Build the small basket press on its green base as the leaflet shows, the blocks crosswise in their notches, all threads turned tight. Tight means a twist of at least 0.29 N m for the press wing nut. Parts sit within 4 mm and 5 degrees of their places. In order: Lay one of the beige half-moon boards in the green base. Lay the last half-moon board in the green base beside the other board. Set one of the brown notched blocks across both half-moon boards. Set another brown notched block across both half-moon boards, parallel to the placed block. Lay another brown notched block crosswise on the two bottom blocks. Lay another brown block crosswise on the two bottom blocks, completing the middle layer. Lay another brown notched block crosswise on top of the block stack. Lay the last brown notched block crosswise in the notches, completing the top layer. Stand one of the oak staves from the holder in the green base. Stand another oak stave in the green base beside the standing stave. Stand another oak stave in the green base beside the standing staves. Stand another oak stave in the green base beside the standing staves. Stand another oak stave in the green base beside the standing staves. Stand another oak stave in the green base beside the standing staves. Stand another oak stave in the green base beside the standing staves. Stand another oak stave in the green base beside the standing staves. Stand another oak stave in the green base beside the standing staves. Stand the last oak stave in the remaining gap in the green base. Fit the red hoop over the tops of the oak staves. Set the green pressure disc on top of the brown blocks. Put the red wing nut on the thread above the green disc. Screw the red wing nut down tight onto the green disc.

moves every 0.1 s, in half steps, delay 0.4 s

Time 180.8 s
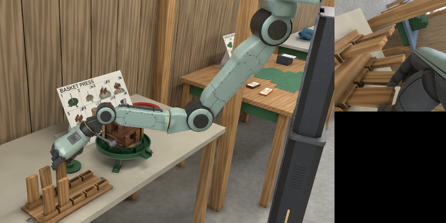C524 R416696551458585532439500420020t520528648i521582650m508552577r487550569e540646571

R507460514500512500500
R512466529500528500500
R520472544500542500500
R525474553500550500500
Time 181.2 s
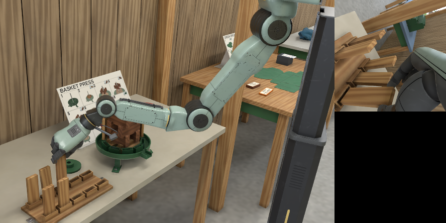C524 R416688551458585532439500421020t520528648i521582650m508554576r486551567e540646571

R525476556500552500500
R524478561503552500500
R523478562503550500500
R524480561501550498500
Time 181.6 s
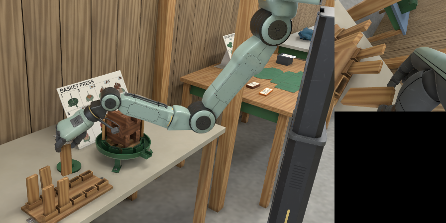C524 R420681559467585541422499438020t520528648i521582650m508554576r486551567e542648571

R524482563501552498500
R523484562503552500500
R523490562503552500500
R521494561501552498500
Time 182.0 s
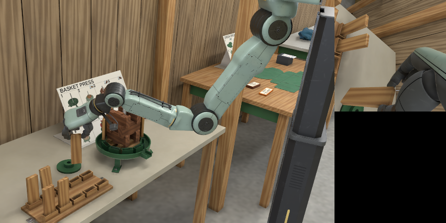C524 R426676573485585550404499472020t520528648i521582650m508554576r486551567e544649570

R521496561501552498500
R521498561503550500500
R524502561501550498500
R524502561501552498500
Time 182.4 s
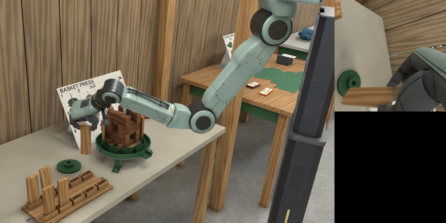C524 R432674587505585552401499511020t520528648i521582650m508554576r486551567e542648570

R524504563501552498500
R526506565501550498500
R527508563501548498500
R523506549501538498500
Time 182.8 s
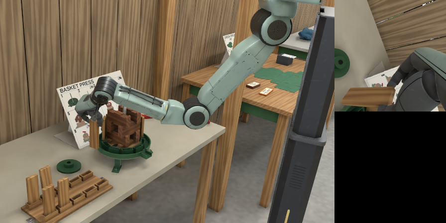C524 R438674600524585546412499548020t520528648i521582650m508554576r486551567e537644572

R517504536501526498500
R508502518501514498500
hold
hold
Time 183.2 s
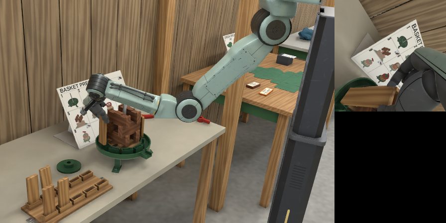C524 R445675613540585534436499577020t520528648i521582650m508554576r486551567e530640575

hold
R502504501
R502508501
R502512501500502500500
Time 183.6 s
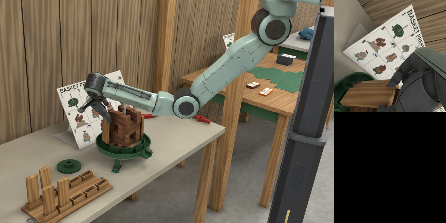C524 R447676616543585531443499582020t520528648i521582650m508554576r486551567e527637577

R502516501
R500520503
R500522500
R500524500
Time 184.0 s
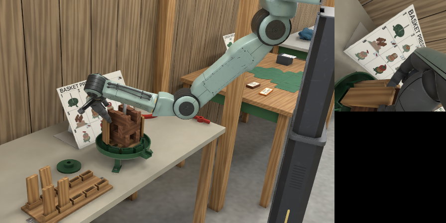C524 R447677616543585531443499582020t520528648i521582650m508554576r486551567e528638577

R500524500
R500518500
R500512500
hold
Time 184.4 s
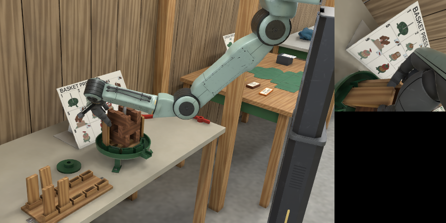C524 R447681616544585530444499583020t520528648i521582650m508554576r486551567e528638577

Rt502513498i501488497
hold
R500502500
hold
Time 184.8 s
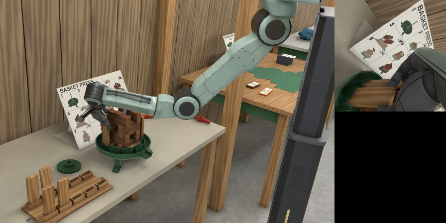C524 R447685616544585530444499583020t519528648i521582650m508554576r486551567e528638577

hold
Rt502511498i501490498
Rt501504499i501496499
Rt500499500i500501500
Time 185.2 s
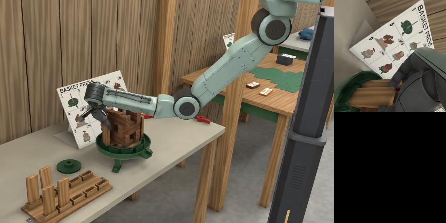C524 R447685616544585530444499583020t520528648i520582650m508554576r486551567e528638577

hold
Rt500499500
Ri500501500
Rt501498500i500502500
Ri500502500
Rt500498500
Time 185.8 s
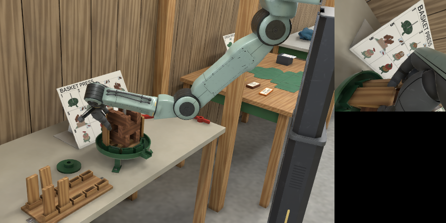C524 R447685616544585530444499583023t519527648i520584650m508554576r486551567e528638577

Rt500499500
hold
R500490500
R500478500
